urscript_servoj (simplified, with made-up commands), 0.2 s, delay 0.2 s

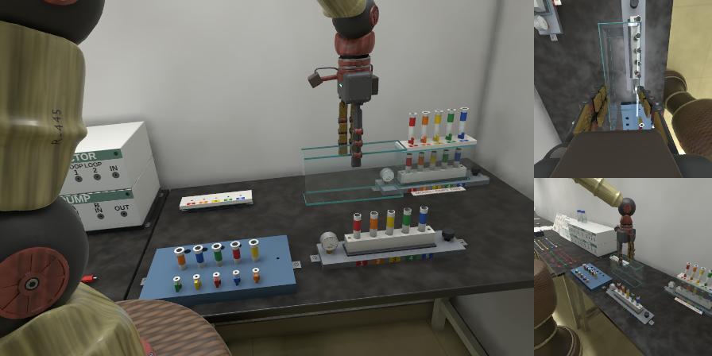R joints 59 22 24 76 0 57 50, 370 -557 1045, 0 0 -100, -95 32 0, 57. Torso joints 254. Base. Camera -278 -142 1352, 86 -28 -43, -35 -93 -9
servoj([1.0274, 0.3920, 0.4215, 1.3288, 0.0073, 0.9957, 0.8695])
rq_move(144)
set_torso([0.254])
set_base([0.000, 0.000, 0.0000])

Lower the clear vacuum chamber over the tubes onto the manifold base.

servoj([1.1419, 0.4234, 0.4104, 1.2938, -0.0041, 1.0075, 0.7290])
rq_move(167)
set_base([0.000, 0.000, -0.0001])
